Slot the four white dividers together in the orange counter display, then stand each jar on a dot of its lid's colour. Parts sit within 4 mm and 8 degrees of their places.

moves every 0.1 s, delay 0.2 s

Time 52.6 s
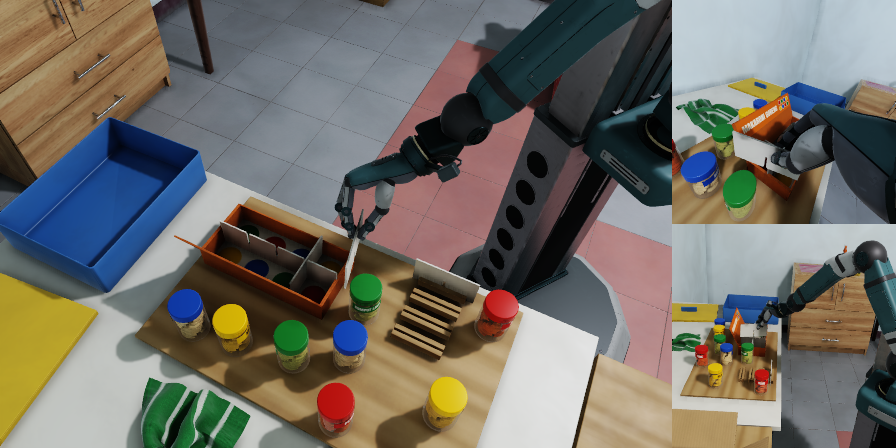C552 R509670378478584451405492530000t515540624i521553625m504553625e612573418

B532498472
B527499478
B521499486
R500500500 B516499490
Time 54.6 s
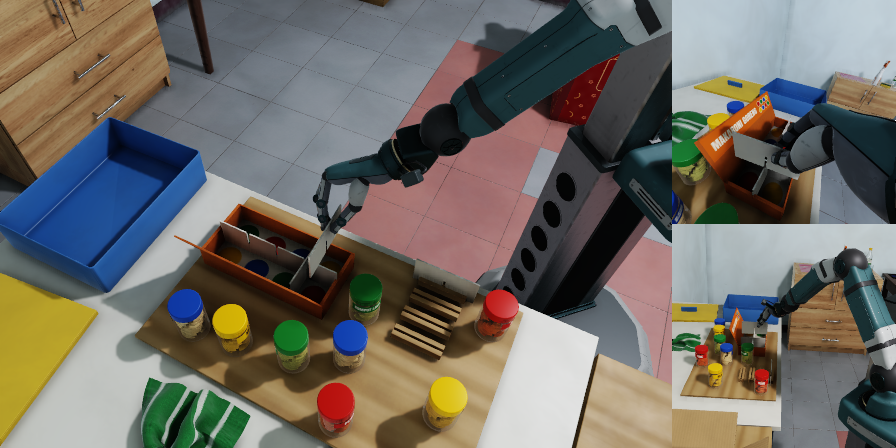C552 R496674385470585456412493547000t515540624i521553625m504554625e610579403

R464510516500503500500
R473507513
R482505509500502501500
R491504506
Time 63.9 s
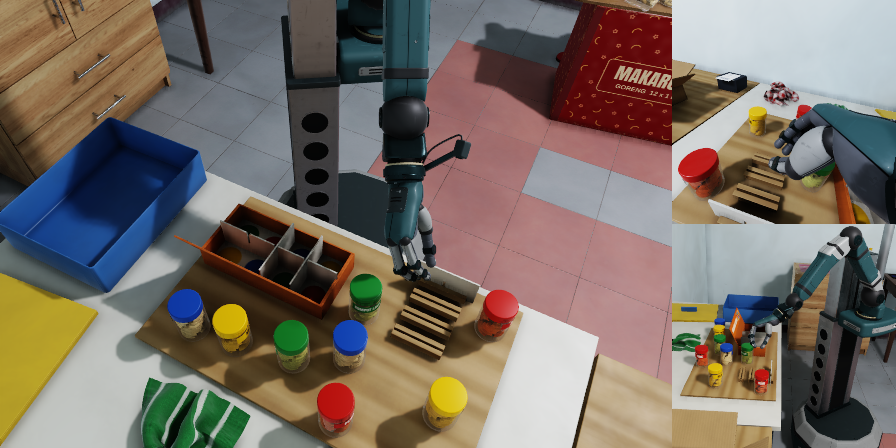C552 R535678366543583464445492417014t515532624i521562625m504561625e526576472

hold
hold
hold
hold
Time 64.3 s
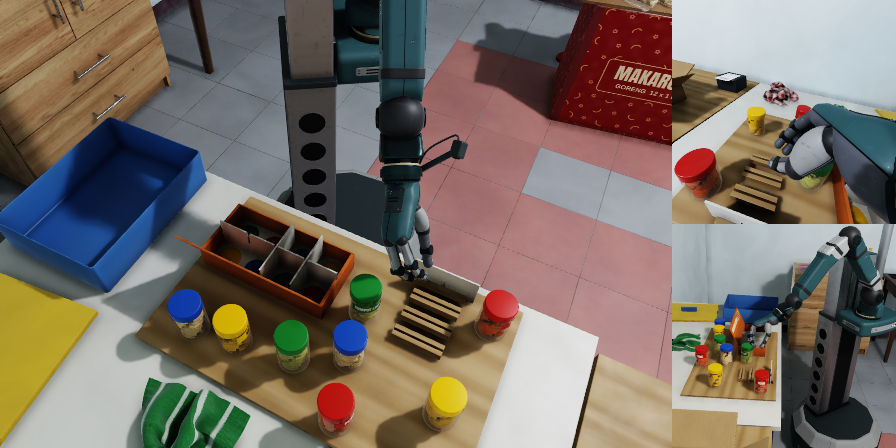C552 R534678366543583464445492417014t515532624i521562625m504561625e524576472

hold
hold
hold
R504507506500499500500 B500500500
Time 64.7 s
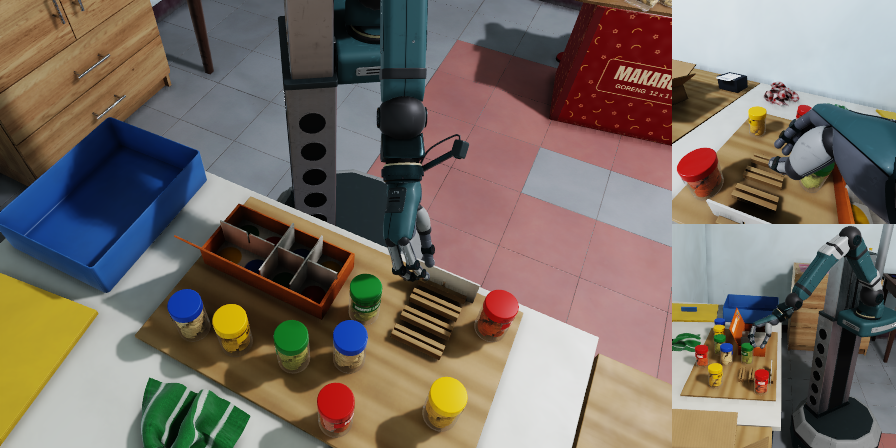C552 R535678366543583464445492417014t515532624i521562625m504561625e525576472

R510514513500498500500
R515522520500497500500
R518526523501496501500
R516523520501496501500
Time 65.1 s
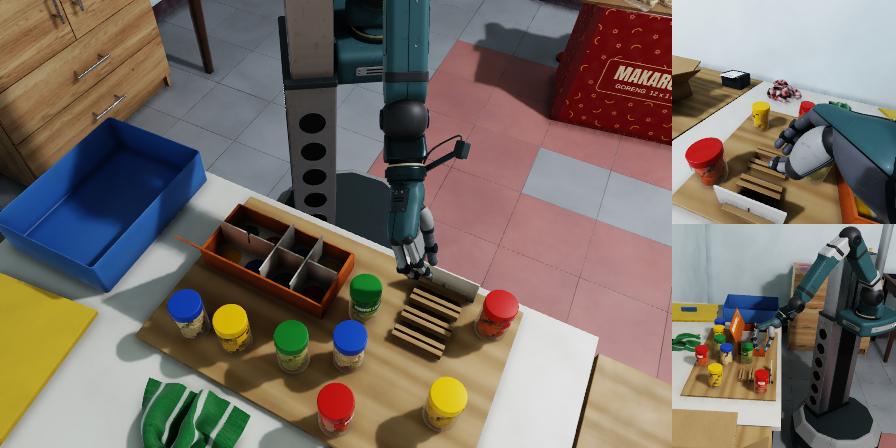C552 R538682370543583465447492416014t515532624i521562625m504561625e525576472

R511516515
R506508508500499500500
R503503503
hold
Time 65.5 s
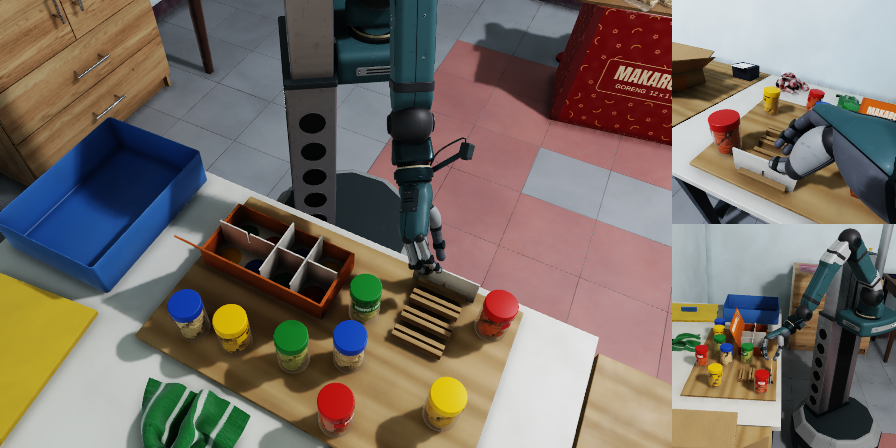C552 R543691378544584468451492413014t515532624i521562625m504561625e528578470

hold
R500499500
hold
R499499500
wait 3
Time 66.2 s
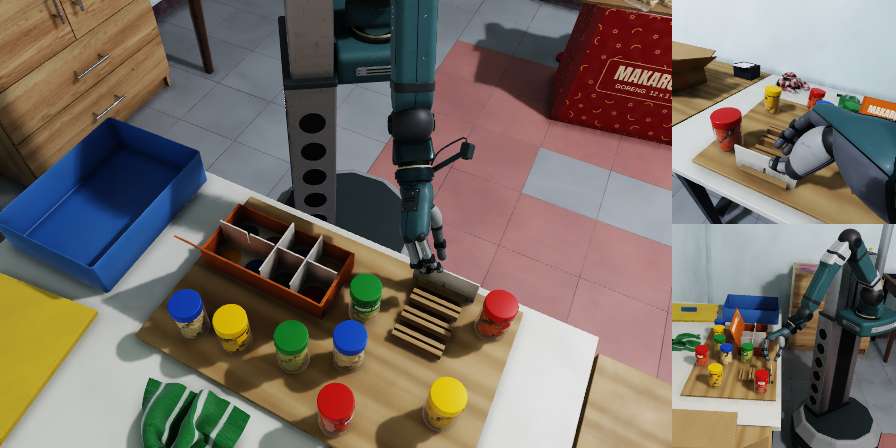C552 R544691378544584468451492413014t515532624i521562625m504561625e528578470

R500506500
R500513500
R500516500
R500516500t500505500i500495500m500495500
R500511500
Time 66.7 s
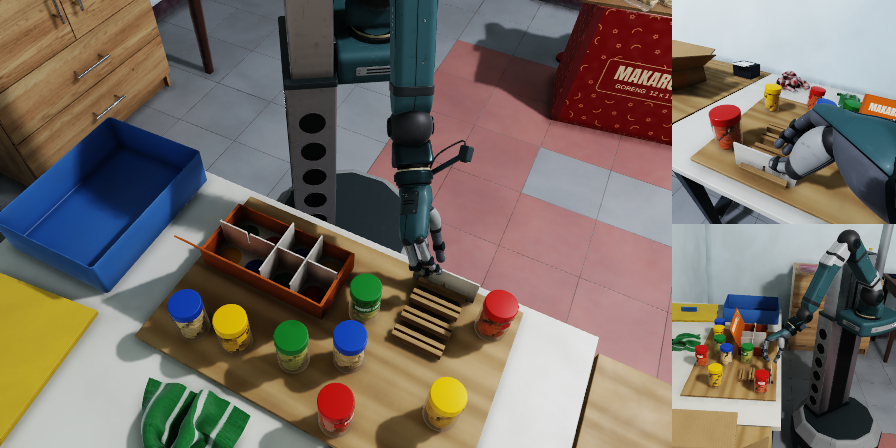C552 R544694378544584468451492413014t515532624i521562625m504561625e528579468

R500505500i500495500m500494500
Rt500504500i500495500m500494500
Rt500504500i500495500m500494500
Rt500504500i500495499
